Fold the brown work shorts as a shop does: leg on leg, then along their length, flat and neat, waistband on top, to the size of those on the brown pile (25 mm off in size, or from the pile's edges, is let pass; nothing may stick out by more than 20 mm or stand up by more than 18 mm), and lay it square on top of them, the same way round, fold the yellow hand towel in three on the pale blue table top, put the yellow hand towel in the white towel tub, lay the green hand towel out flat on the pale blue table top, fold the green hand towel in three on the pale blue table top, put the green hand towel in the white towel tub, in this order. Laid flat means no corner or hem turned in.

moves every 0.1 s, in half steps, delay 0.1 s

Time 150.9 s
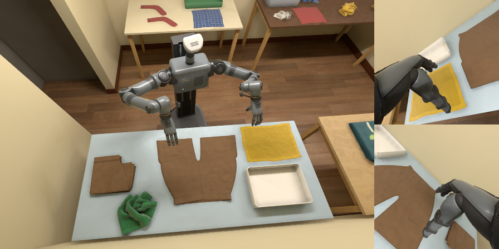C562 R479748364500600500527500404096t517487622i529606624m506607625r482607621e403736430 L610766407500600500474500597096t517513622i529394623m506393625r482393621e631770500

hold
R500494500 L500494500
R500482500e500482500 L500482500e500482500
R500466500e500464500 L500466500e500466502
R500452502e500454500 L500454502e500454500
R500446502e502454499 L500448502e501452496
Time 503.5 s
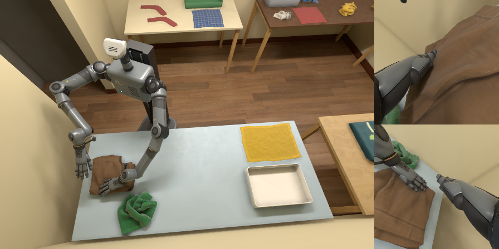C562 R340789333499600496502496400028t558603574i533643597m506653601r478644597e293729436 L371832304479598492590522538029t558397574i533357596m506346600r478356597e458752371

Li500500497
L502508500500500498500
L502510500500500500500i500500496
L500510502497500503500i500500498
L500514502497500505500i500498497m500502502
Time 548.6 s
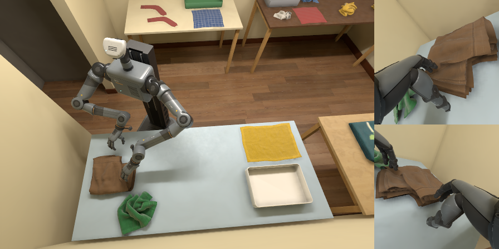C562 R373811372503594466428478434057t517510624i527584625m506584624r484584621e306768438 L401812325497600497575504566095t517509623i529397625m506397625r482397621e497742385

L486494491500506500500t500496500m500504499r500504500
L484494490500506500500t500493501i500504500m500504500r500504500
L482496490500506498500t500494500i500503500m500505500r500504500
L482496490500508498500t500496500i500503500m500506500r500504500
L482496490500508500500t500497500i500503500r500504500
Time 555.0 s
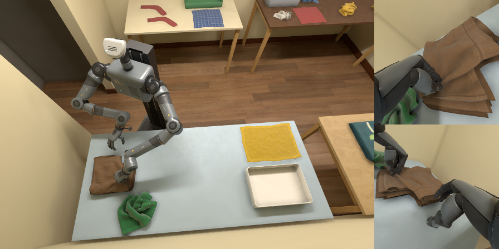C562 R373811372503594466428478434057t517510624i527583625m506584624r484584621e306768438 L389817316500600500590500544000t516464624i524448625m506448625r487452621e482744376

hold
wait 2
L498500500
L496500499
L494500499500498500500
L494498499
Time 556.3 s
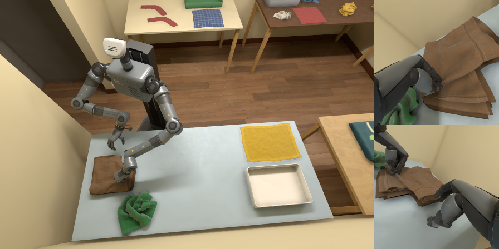C562 R373811372503594466428478434057t517510624i527583625m506584624r484584621e306768438 L389816316500600500589500545000t516464624i524449625m506448625r487451621e482744376

L505492503t501496499i501494500m500498499r499494500
L505488503t500502499i501491499m500493499r499492500
L503482503t500501500i501494499m500499500r500498500
L505474503t500506500i501492498m500494500r499493500
L507468504t500509500i501493499m500492500r499491500
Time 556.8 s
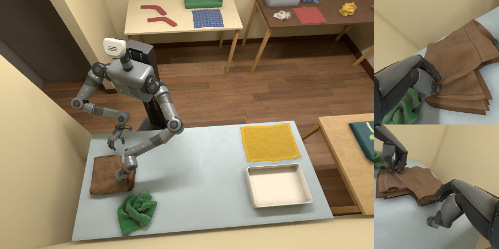C562 R373811372503594466428478434057t517510624i527583625m506584624r484584621e306768438 L390812317500600500589500545009t517465624i525439625m506441624r486442621e484742377

L511460505i500495500
L515456508e519468506
L517464508
L515474508
L509486504
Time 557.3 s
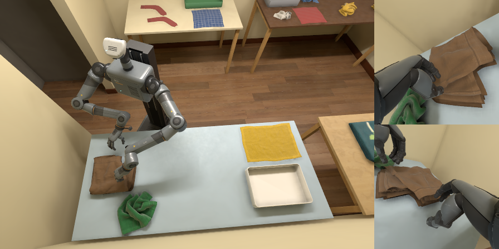C562 R373811372503594466428478434057t517510624i527583625m506584624r484584621e306768438 L394803319500600500589500545023t517473623i525434625m506434624r486434621e489736378

hold
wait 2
L500500502i500499500m500499500r500499500
L501502504t500503500i500497500m500497500r500497500
L503504507500502498500
L504504507500504498500t500503500m500497500r500497500
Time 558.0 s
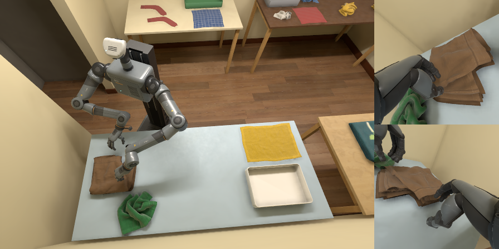C562 R373811372503594466428478434057t517510624i527584625m506584624r484584621e306768438 L394802320500600500589500545026t517474623i525432625m506432624r486432621e489736379

L507504512502504499500t500504500i500496500m500496500r500496500
L509506514502504499500t500503500i500497500m500498500r500497500
L509508516500506498500t500506500i501494500m500494500r499494500
L509510516500506498500t500503500i500498500m500498500r500498500
L510510517500506498500t500507500i501494500m500493500r499494500
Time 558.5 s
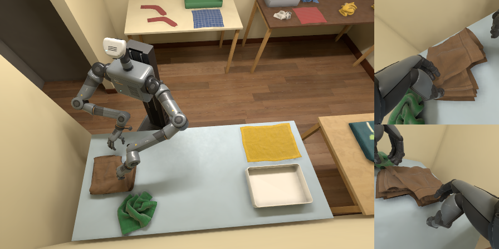C562 R373811372503594466428478434057t517510624i527584625m506584624r484584621e306768438 L396804323502600501591498541038t517480623i526426625m506426624r485425621e491735380

L510508517500506498500t500502500i500498500m500498500r500498500
L510508517500506498500t500507500i501493500m500493500r499493500
L509508516502506499500t500502500i500498500m500498500r500498500
L509508516502504499500t500507500i501493500m500494500r499494500
L509508516500504498500t500502500i500498500m500498500r500498500
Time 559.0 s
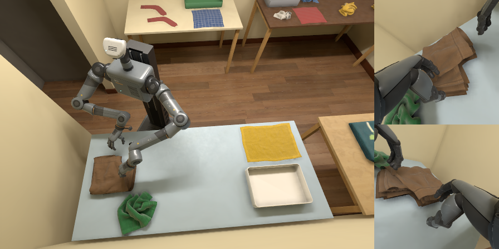C562 R373811372503594466428478434057t517510624i527583625m506584624r484584621e306768438 L399807328503600502593496536050t516486623i527420625m506420624r484420621e494735382

L510510517501506496500t500507500i501494500m500494500r499493500
L510508517501506496500t500502500i500499500m500498500r500498500
L509508516500506498500t500507500i501494500m500493500r499494500
L509508514t500502500i500498500m500498500r500498500
L507506512502504499500t500507500i501493500m500493500r499493500
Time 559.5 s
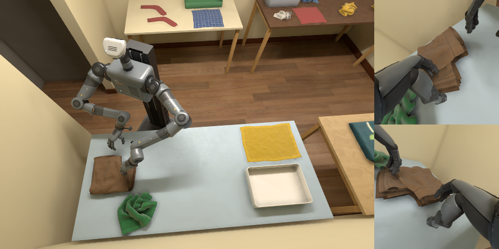C562 R373811372503594466428478434057t517510624i527584625m506584624r484584621e306768438 L402809332506600502595494531064t516494624i527413625m506412624r484413621e496735383

L506504510t500502500i500498500m500498500r500498500
L503502507500502498500t501507500i501493500m500493500r499493500
L501502504t501506500i501494500m500494500
hold
Lt500502500r500498500
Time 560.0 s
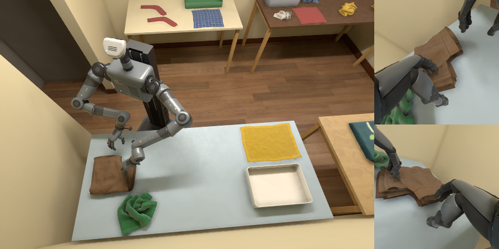C562 R373811372503594466428478434057t517510624i527584625m506584624r484584621e306768438 L403810334507600502595492529081t517502624i528405625m506404625r483405621e496734384

hold
hold
L502504500
L502510500
L502516500500502502500
L502520500
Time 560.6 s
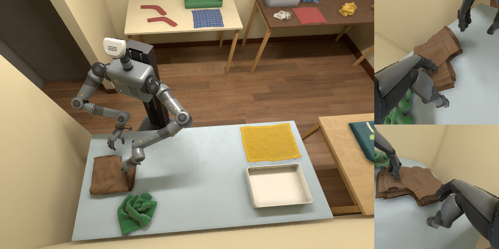C562 R373811372503594466428478434057t517510624i527583625m506584624r484584621e306768438 L403812334507600502596493528083t517503624i528404625m506403624r483403621e496735384

L500522500
L500522500
L500518500
L502512500
L502506500
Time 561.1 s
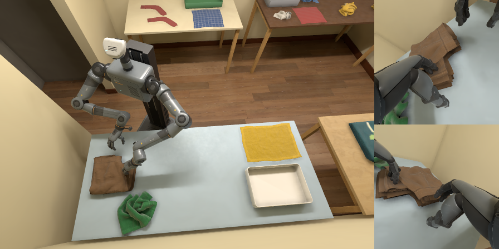C562 R373811372503594466428478434057t517510624i527584625m506584624r484584621e306768438 L404817334506600502596493528083t517503624i528404625m506403624r483403621e496738383

hold
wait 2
L500502500
L500504500
L500504502
L500504502
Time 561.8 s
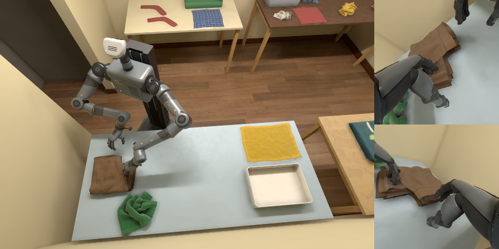C562 R373811372503594466428478434057t517510624i527583625m506584624r484584621e306768438 L404818334506600502596493528083t517503624i528404625m506403624r483403621e496738383

hold
L500504500
hold
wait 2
L502502500
hold
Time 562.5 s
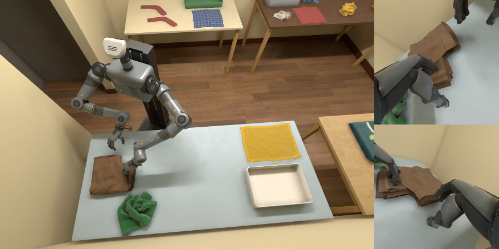C562 R373811372503594466428478434057t517510624i527584625m506584624r484584621e306768438 L404818334506600502596494528083t517503624i528403625m506403624r483403621e496738383

L504502501
L506502499
L508502500
L510502500i500501500m500501501
L510504502500500498500
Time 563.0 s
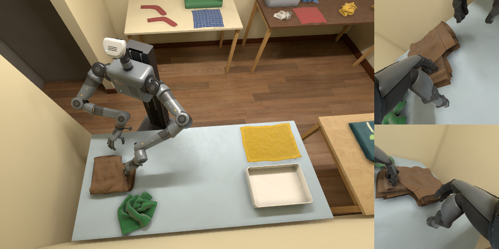C562 R373811372503594466428478434057t517510624i527583625m506584624r484584621e306768438 L405819334506600502596494528084t517503624i528403625m506402625r483403621e497738384

L510504502
L510502500i500501500m500502500
L512502501r500501500
L512502501
L510502500
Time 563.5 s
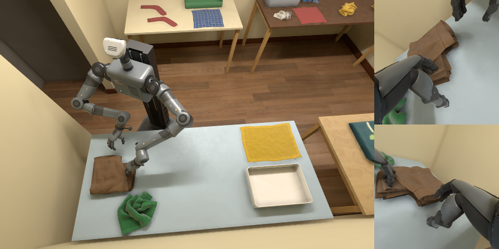C562 R373811372503594466428478434057t517510624i527583625m506584624r484584621e306768438 L408819335506600502596493528084t517503624i528403625m506403625r483403621e498737385

L508502500i500502500
L506502501
L504502501m500503499
hold
L502502500
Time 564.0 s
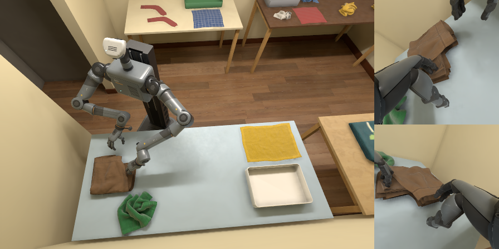C562 R373811372503594466428478434057t517510624i527584625m506584624r484584621e306768438 L409819335506600502596493528083t517503624i528404624m506404624r483403621e498737386

Li500501501
hold
Li500502501m500501501
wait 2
L500498500
R498500501500498502500t500501500 L500492500m500501500
R493498503499498504500 L500482500i500502500m500499500
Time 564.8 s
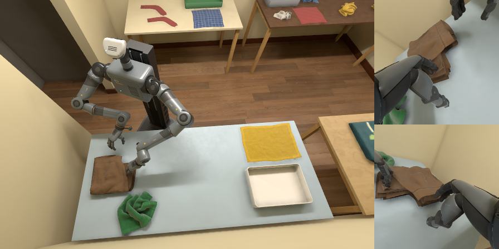C562 R373811372502594466429478433057t517510624i527583625m506584624r484584621e306768438 L409819335507600502596493528083t517503624i528404625m506404625r483403621e499737386

R489496502499498506500r500499500 L498474500
R487496501500496508500t500505500i500497500m500499500 L498468501498498500500i500500499
R485496503500494510500t500501500i500498500m500498500r500498500 L498468501498496501500t500498500i500501500m500502500r500502500
R481494504498494510500t500504500i500497500r500499500 L495472503497492505500t500494501i500502501m500502500r501506500
R479492503497494512500t500499500i500499500m500498500r500498500 L497476503493488511500t500498500i500503500r500502500
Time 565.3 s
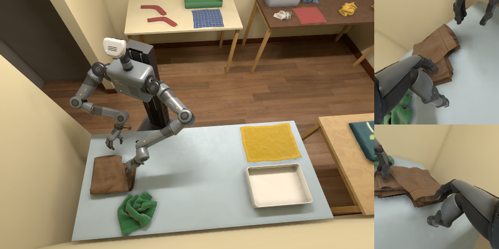C562 R369810372497594465433472431052t517513624i527581625m506582624r484582621e303766439 L408811335505600501595495532079t517501624i528406625m506405625r483406621e501733387

R474494504498492516500r500499500 L498480510493486513500t500497500i500501500r500504500
R472496504498492516500t500499500i500499500m500498500r500498500 L498482516492484515500t500488501i500506500m500503500r500503500
R473496502498492516500t500501500m500499500 L497482522492484517500t500498500i500502500m500505500
R473496502498490516500m500498500r500498500e481474504 L496484526492484517500t500499500i500503500r500504500
R471496501498490516500t500504500i500497500m500499500e481470504 L493488529490484516500t500501499i500502500m500505500
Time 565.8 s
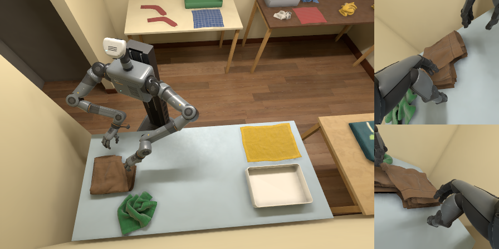C562 R361809373486592463444461426050t517513624i527580625m506580625r484580621e298760440 L407806339492599493589511545068t517495624i527411625m506410625r484411621e507732394

R471498501498492516500t500502500i500498500m500498500r500498500 L493490531491484514500i500503500m500505500r500505500
R471498500498492516500t500505500i500497500r500499500 L492492533492484515500t500498500i500503500m500505500
R471500500496490516500t500501500i500499500r500499500 L492496533492484517500t500497500i500503500m500505500r500505500
R469502499493488511500m500499500r500499500 L492498533492484517500t500496500i500503500m500504500
R469502499493486504500i500499500m500500501r500498500 L490500533490484516500i500503500m500504500r500504500
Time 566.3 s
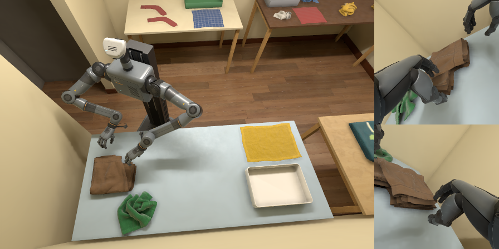C562 R353808373477588458458452423045t517517624i526577625m506578625r485578621e293755443 L405804347479596483578527557059t517492624i527415625m506417625r484418621e514739403

R469502499491484502500m500499500 L486502532489484514500t500497500i500504500r500502500
R467502499491484502500 L485504529489484514500t500496500m500503500r500503500
R467504499491484502500t500501500m500498500e474470531 L479508528487484513500i500504500
R470504497491484502500 L477510528487486511500t500496500
R482504498493490503500m500499500 L484506517492492506500t500493499i500505499m500503499
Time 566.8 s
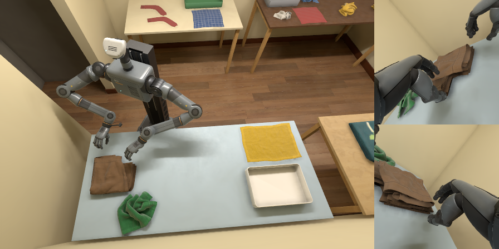C562 R345809372482583448471445422043t517517624i526576625m506577625r485577621e286747452 L400804355470590468564543563050t517487624i526421625m506421625r485421621e514760413

Lt499499500i500501500m500501500e495512503
Lt499500500
R500500498 L502500499500500500500m500499500
Lt500501500
Rr500499500 L498500501t501500500
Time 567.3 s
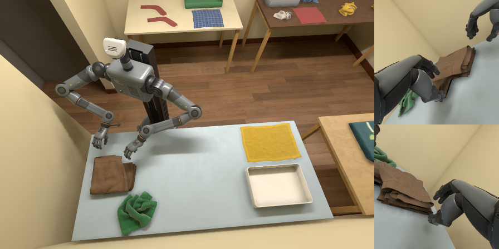C562 R344809372482583446472444422043t517517624i526576625m506576625r485577621e285747453 L399805355470589467563545564047t517485624i526422625m506421624r485421621e514761414

R494500501500498500500 L490506506498498501500t501500500
R490504498498496501500t500501500i500499500r500499500 L483510512493494504500t500498500i500502500m500502500r500502500
R482506496493494503500m500499500r500499500 L468518521490488508500t500495499i500503499m500501500
R476508497491492502500r500498500 L456524529488486509500t500498500m500502500r500502500e456590537
R472510496491490502500t500505499i500497499m500498499 L449526533485484511500t500496500i500503500r500502500e447590543
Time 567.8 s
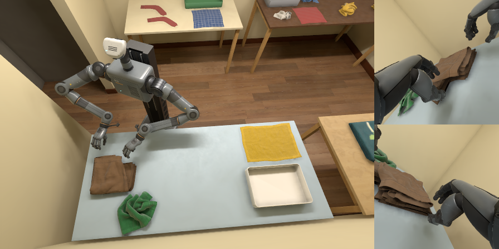C562 R341810371484580442476440423041t517518624i526576625m506575625r485575621e284746456 L393808359468585459555552565042t517482623i526424624m506423624r485423621e508776420

R473510494491490502500t500502500i500498500m500498500 L447526533485484513500t500490499i500506500m500503500r500503500
R473510494491492502500t500504500i500497500 L449526533487484513500t499500500i500499500m500500501
R474510496493492503500t500500501i500499500r500499500 L454524530487486511500t500494499i500504499m500503499r500502500
R480508497493492503500t500499500 L464518524490488508500t500503501i500499500m500502500
R486504497t500499500 L474512516492492506500
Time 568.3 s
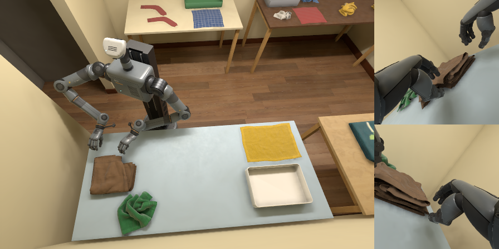C562 R334813369487575435484434426036t517521624i526573624m506574625r485574621e282744460 L380814367467576444539565565033t517476623i526428624m506426624r485426621e493794433

R495502497498498501500 L488506507
hold
R502500500500500500500
L500500500
hold
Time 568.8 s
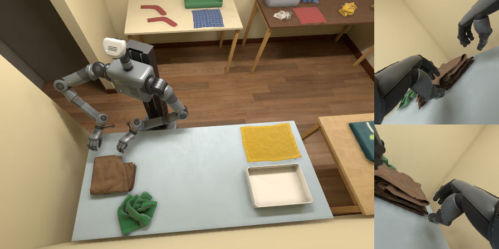C562 R333813369487575435485433427036t517520624i526573624m506573625r485573621e282744461 L379815367467574442537567564036t517479624i526427624m506426625r485426621e491796434

R499500496500498500500 L497500497
R500502490i500501500 L494500492498498500500m500501500
R502504484498494500500e505498487 L487500487498496501500
R503508478498490500500t500499500m500501500r500501500 L479500483498494501500
R502508474498490501500 L478502480498494501500
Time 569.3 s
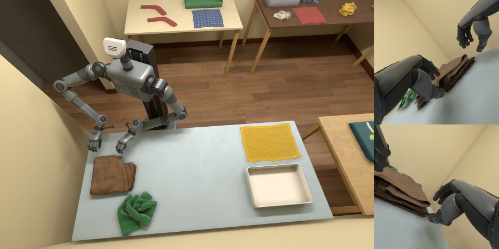C562 R333814366490574433488433427037t517520624i526573624m506574625r485574621e282744459 L376815365468573440535568564036t517479624i526427624m506427625r485426621e487797433

R502508474496490501500i500501500 L476502480498494501500i500501500r500501500e469512485
R502508474496490499500 L476500480498492501500e467512484
R502508472496490499500t500499500 L476500480498492501500
R502508474498490501500 L478502480498494501500
R503508476498490501500 L480500481498494501500
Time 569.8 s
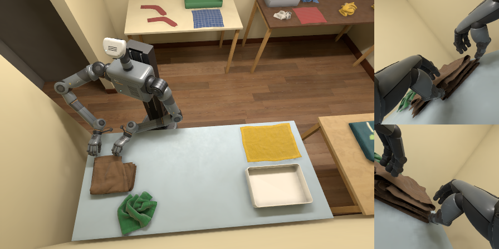C562 R334817358496572430496430428039t517519624i526574624m506574625r485574621e284745455 L369815359471571436530570565035t517479624i526428624m506427625r485427621e478801429

R502506482498494500500 L485500486498496501500
R500504490498496500500 L490500491
R501502496
hold
hold
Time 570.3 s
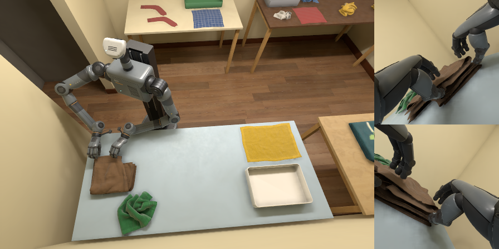C562 R335818355498571429498429429039t517519624i526574624m506574625r485574621e285746453 L367815357471571435528571565035t517479624i526428624m506427625r485427621e474802428

L500500500500498500500
hold
L500500500500500500500
hold
R500496500 L500500498
R498492500t500501500 L499500496
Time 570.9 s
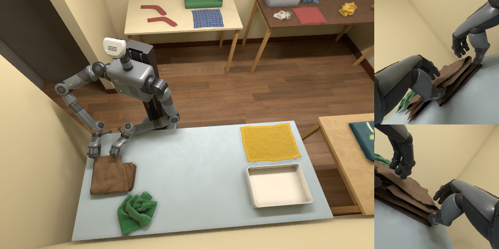C562 R335817355498571429498429429039t517519624i526574624m506574625r485574621e285746454 L367815357472571435528571565035t517479624i526428624m506427625r485427621e474802428

R497486497 L497502493
R497484493i500499500m500499500 L496502493
R498486489e499488496 L498502489
R497492485e502490490 L499500485
R499496479 L501500486
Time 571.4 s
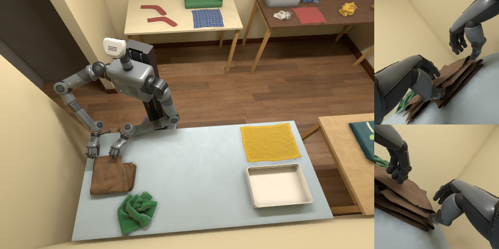C562 R334814353498571429498429429037t517520624i526574624m506574625r485574621e284744453 L366816354472571435528571565035t517479624i526428624m506427625r485427621e473802427

R501500478 L501500486
R503500476 L501500486
R502498474 L501500486
R502500474 L501500486t500499499
R502500476 L501500486
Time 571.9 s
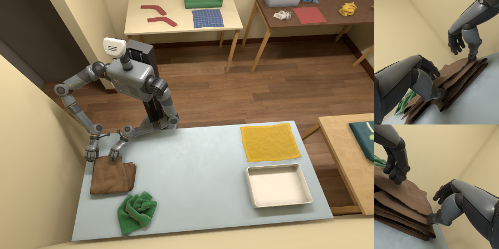C562 R334814346498571429498429429037t517520624i526573624m506573625r485574621e287745449 L366816350472571435528571565035t517479624i526428624m506427625r485427621e473801425

R501500480 L503498486
R502500482 L503498488
R503500488 L502498492
R502500492 L501500494
R501500496
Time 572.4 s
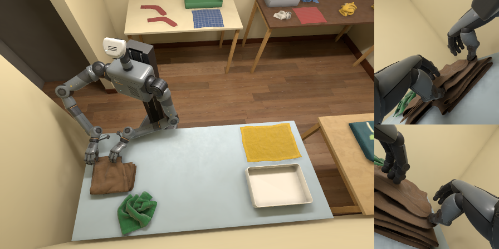C562 R335814342498571429498429429037t517520624i526573624m506573625r485574621e288746447 L367815348472571435528571565035t517479623i526428624m506427625r485427621e472801424

hold
Lt499500501
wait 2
Lt500499500
hold
R499500504
R500500510e498492500
R500500518
R499498522
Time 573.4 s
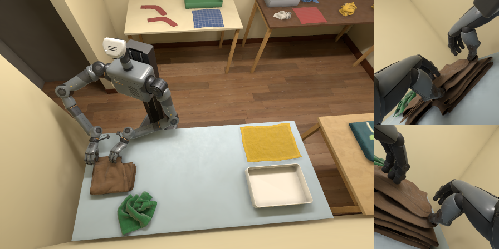C562 R335814343498571429498429429037t517520624i526573624m506573625r485574621e287745447 L367815348472571435528571565035t517479624i526428624m506427625r485427621e472801424

R496500528
R497498530
R499498531
R501496531 Lt500500499
R503494531
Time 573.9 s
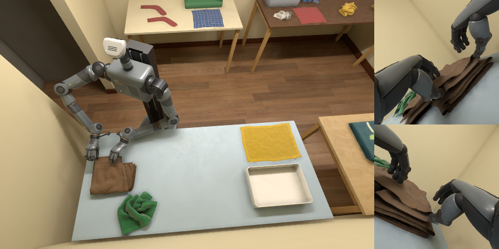C562 R334814351498571429498429429037t517520624i526573624m506573625r485574621e285744453 L367815348472571435528571565035t517479624i526428624m506427625r485427621e472801424

R505494530
R506494528e493490513 Lt501500500
R506492526e493488511
R504494517
R504498511 Lt500499500
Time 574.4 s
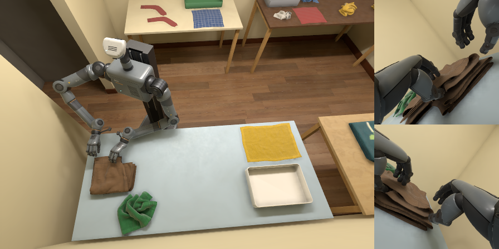C562 R335812359498571429498429429037t517520624i526573624m506573625r485574621e283742456 L367816348472571435528571565035t517479623i526428624m506427625r485427621e472801424

hold
hold
hold
Lt500498500m500501500r500504500
L500502500t500491498i500504499m500503499r501506500
Lt499497500i500504500m500504500r500503500
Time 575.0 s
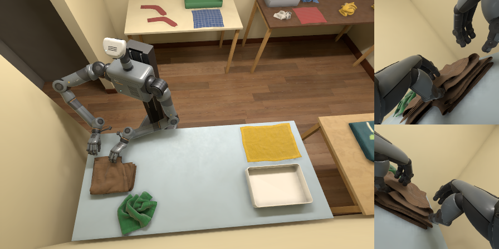C562 R336812360498571429498429429037t517520624i526573624m506573625r485574621e283742457 L367816348472571435528571565031t517476623i526429624m506428624r485431621e472801424

L500502502t500493499i500504500m500502500r500503500
L500502502t500502501i500499500r500501500
L500504500t500499501i500503500m500504500r500502500
Lt500497500i500502500m500502500r500503500
L502502500t501483495i499510498m500505498r500503500
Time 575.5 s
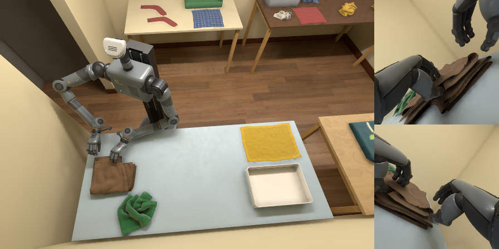C562 R336812360498571429498429429037t517520624i526573624m506573625r485574621e283742457 L367816348472570435528571565023t517473623i525433624m506433624r486434621e472801424

L501502502t503471489i499516495m500508497r500504500
Lt503472489i499516495m500509497r500503500
L500502500t502483492i499511496m500507498r500503500
L500504500t502484493i499513496m500506499r500503500
L501502502t503483492i499514495m500506498r500504500
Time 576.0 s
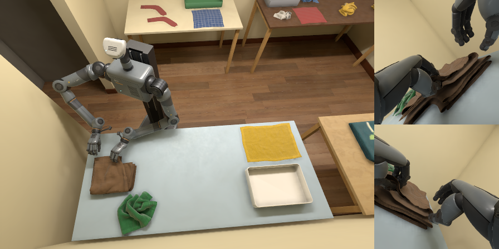C562 R336812360498571429498429429037t517520624i526573624m506573625r485574621e283742457 L367817348472570435528571565000t518457619i525440623m506439623r486439621e473801424

Lt503482492i499515495m500507498
Lt503481491i499516494m500508498r500503500
L500500500
Lt503480491i499517494r500502500
Lt503479490m500508497r500502500
Li499517493m500509497r500502500
Li499518493r500502500
Lt503478489
Lm500509496
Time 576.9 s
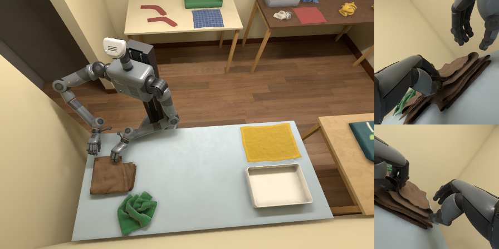C562 R336812360498571429498429429037t517520624i526573624m506573625r485574621e283742457 L367817348472570435528571565000t518457621i525441625m506442624r487446621e473801424

Lt503477489i498518493r500501500
hold
Li498519492m500510496r500501500
Lr500501500
Lt503476488
L500494500r500501500
L500486500
L501478502
L501472502
L501470502e504498493
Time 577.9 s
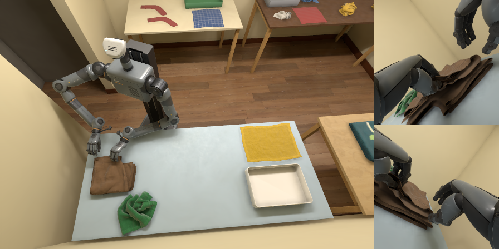C562 R336812360498571429498429429037t517520624i526573624m506573625r485574621e283742457 L367813348472571435528571565000t518457621i525441625m506442624r487447622e473801425

L501470502
L502474500
L500482500
L500490502
hold
